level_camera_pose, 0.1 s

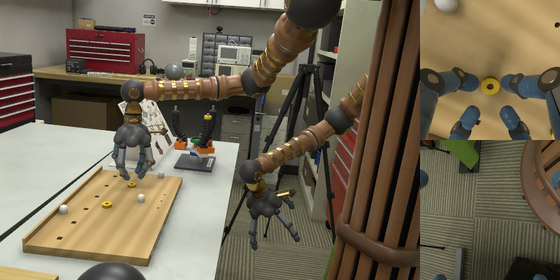R 289 691 1278, 43 85 30, -66 52 -54, 195, tips 0 -110 179, 109 0 179, 0 109 179, -109 0 179. L -234 493 1229, 0 100 0, 92 0 -38, 46, tips 0 33 179, 33 0 179, 0 -33 179, -33 0 179. Base. Camera 1311, 2 28 96, 100 -7 0
R572673569543585530434552446195t500500500i500500500m500500500r500500500 L441623557500600500592500462046t500500500i500500500m500500500r500500500 B500500500

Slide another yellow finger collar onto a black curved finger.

R572673570 L441625557t500499500r500500499
